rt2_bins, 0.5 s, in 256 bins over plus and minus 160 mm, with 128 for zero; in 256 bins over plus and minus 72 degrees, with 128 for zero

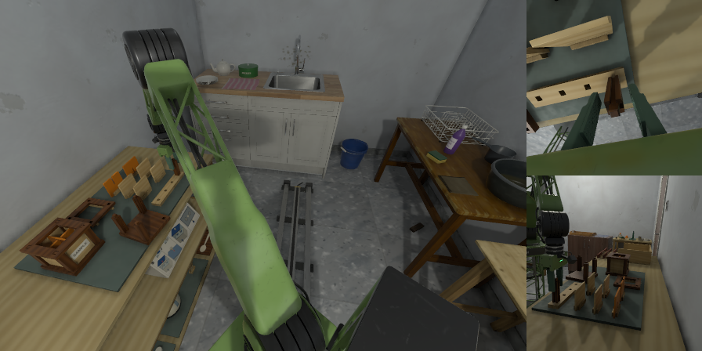R 923 -228 88, 0 0 -100, 52 -86 0, 46. Base. Camera -3 131 767, 51 -57 -64, -74 -67 0

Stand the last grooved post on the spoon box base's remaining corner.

0 128 128 128 128 128 128 254 128 128 128
